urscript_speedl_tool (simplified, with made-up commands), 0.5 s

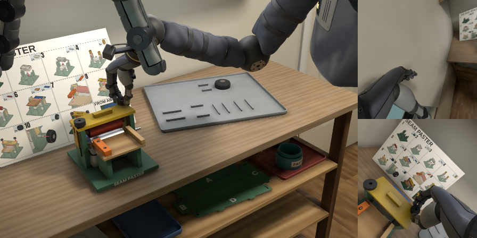R -165 467 965, -1 100 -1, -72 0 69, 19, tips 15 29 124, 23 64 126, 6 63 125, -10 41 57, -22 41 51. L -82 104 286, 0 100 0, 99 0 -12, 96, tips 15 12 123, 21 -106 124, 4 -106 125, -13 -107 122, -28 -104 102. Base. Camera 619, -2 48 88, 100 4 0

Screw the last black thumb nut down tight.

right: speedl(in_tool([0.001, 0.000, -0.002, 0.00, 0.00, 0.80]), a=5)
right: rq_move(243)
right: set_thumb([0.000, 0.000, 0.000])
right: set_index([0.000, 0.000, 0.000])
right: set_middle([0.000, 0.000, 0.000])
right: set_ring([-0.002, 0.003, -0.003])
right: set_little([0.000, 0.000, 0.000])
left: speedl(in_tool([0.000, 0.000, 0.000, 0.00, 0.00, 0.00]), a=5)
left: rq_move(0)
left: set_thumb([0.000, 0.000, 0.000])
left: set_index([0.000, 0.000, 0.000])
left: set_middle([0.000, 0.000, 0.000])
left: set_ring([0.000, 0.000, 0.000])
left: set_little([0.000, 0.000, 0.000])
set_base([0.000, 0.000, 0.000])
